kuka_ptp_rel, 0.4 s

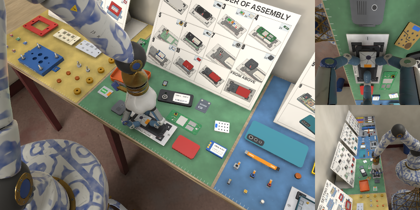R joints -40 37 -37 127 34 26 1, 418 21 12, 1 -12 -99, 92 -40 6, 36, tips 0 -27 133, 24 14 133, -20 11 132. Torso joints 538. Base. Camera 141 -272 647, 44 39 -81, 65 -76 -1

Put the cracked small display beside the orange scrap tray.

GRIP(19.4)
SET_index({index_x 0.2, index_y -1.4, index_z 0.3})
SET_middle({middle_x 1.1, middle_y -0.4, middle_z -0.5})
